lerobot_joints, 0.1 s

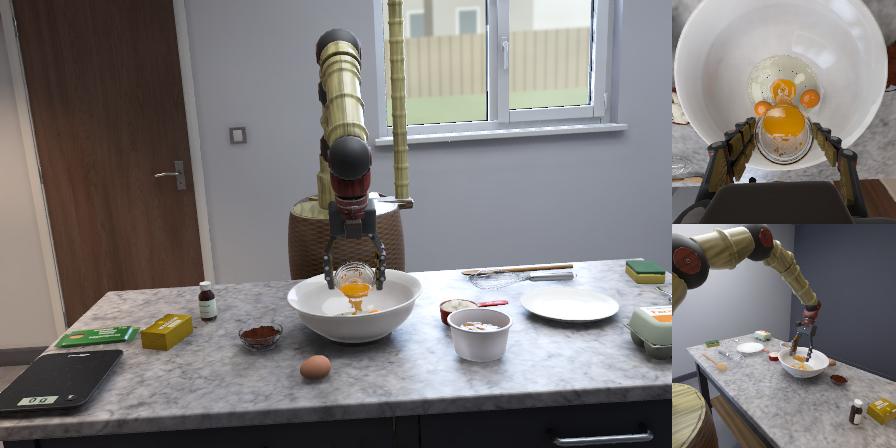R joints 0 41 14 70 0 70 0, 672 3 1006, -29 0 -96, 0 -100 0, 87. Torso joints 296. Camera 1870 -33 1401, -98 0 -22, 2 100 -6
{"j1.pos": -0.2, "j2.pos": 41.4, "j3.pos": 14.1, "j4.pos": 70.4, "j5.pos": 0.0, "j6.pos": 70.4, "j7.pos": 0.4, "grip.pos": 66, "t1.pos": 295.6}

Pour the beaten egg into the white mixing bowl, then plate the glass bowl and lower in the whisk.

{"j1.pos": 0.0, "j2.pos": 45.0, "j3.pos": 12.4, "j4.pos": 66.6, "j5.pos": 0.4, "j6.pos": 76.4, "j7.pos": 0.0, "grip.pos": 62, "t1.pos": 295.7}
